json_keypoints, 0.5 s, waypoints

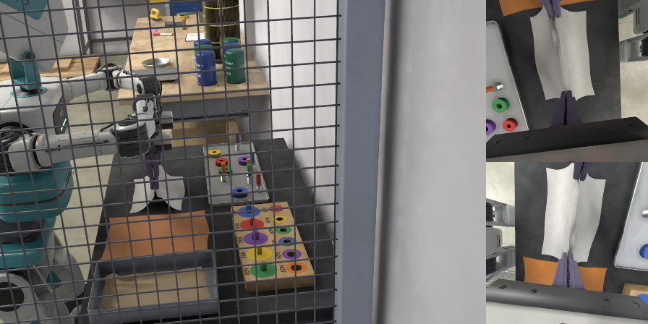R 385 34 930, 0 0 -100, 100 -3 0, 3. L 391 218 930, 0 0 -100, -100 2 0, 2. Base. Camera 496 -1753 1756, 8 91 -40, 99 -11 -5
{"right": {"points": [385.4, 33.8, 1049.7, 374.0, 34.0, 929.7, 396.5, 33.3, 929.7]}, "left": {"points": [390.3, 218.1, 1049.8, 379.5, 218.5, 929.7, 401.6, 217.9, 929.8]}, "base": [0.0, 0.0, 0.000]}

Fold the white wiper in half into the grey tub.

{"right": {"points": [365.7, 39.6, 1111.9, 370.2, 38.4, 991.6, 389.9, 35.3, 994.0]}, "left": {"points": [393.4, 222.4, 1112.0, 398.0, 221.8, 991.6, 418.2, 218.8, 994.2]}}
